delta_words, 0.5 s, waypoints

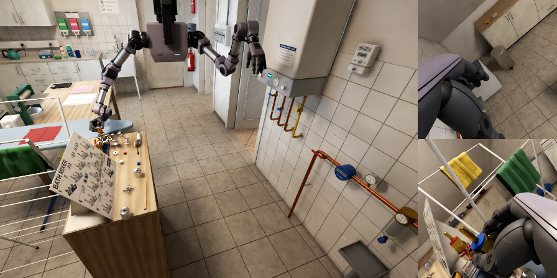R -731 719 1148, 61 17 -77, -78 -7 -63, 25, tips 18 26 124, 22 65 125, 5 68 126, -12 43 56, -28 40 51. L 254 301 1164, 0 100 0, -25 0 97, 96, tips 15 12 123, 26 -105 124, 5 -106 125, -16 -106 122, -40 -102 103. Base. Camera 831, 1 57 82, 100 -3 0

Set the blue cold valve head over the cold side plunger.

R left 2 down 1 tipaway 0 close 15t501522493i499488496m500489496r500500500l500500500 L right 0t500500500 B500500501
